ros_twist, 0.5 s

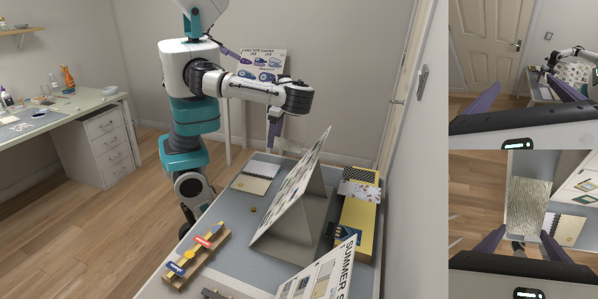R 358 -135 127, -8 8 -99, -68 -74 -1, 96. L 314 314 416, 55 -76 -36, -66 -65 37, 128. Base. Camera -113 -1149 704, 20 85 -49, 96 -26 -6

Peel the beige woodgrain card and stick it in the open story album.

right_twist: {linear: {x: -0.182, y: 0.020, z: -0.077}, angular: {x: 0.02, y: 0.02, z: 0.01}}
right_gripper: {position: 0.091}
left_twist: {linear: {x: 0.000, y: 0.000, z: 0.000}, angular: {x: 0.00, y: 0.00, z: 0.00}}
left_gripper: {position: 0.128}
cmd_vel: {linear: {x: 0.000, y: 0.000}, angular: {z: 0.000}}
